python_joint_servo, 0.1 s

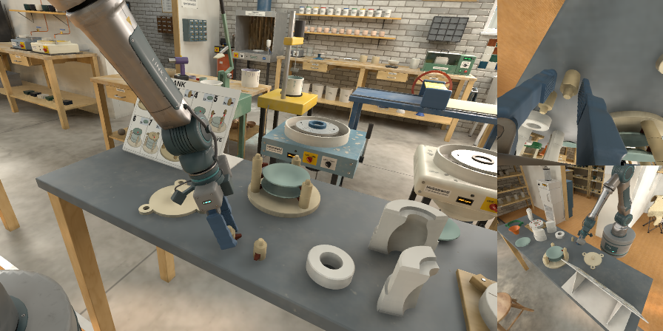R joints 23 19 129 -43 21 81, 432 -243 886, 14 -32 -94, 91 42 -1, 40. Torso joints 118. Base. Camera -14 -467 1316, 82 34 -46, 41 -91 6
arm.servo_j([0.407, 0.339, 2.257, -0.744, 0.369, 1.410])
arm.gripper.move(0.040)
torso.move(0.118)
base.move(0.000, 0.000, 0.000)

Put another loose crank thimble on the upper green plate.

arm.servo_j([0.407, 0.338, 2.257, -0.740, 0.369, 1.405])
arm.gripper.move(0.000)
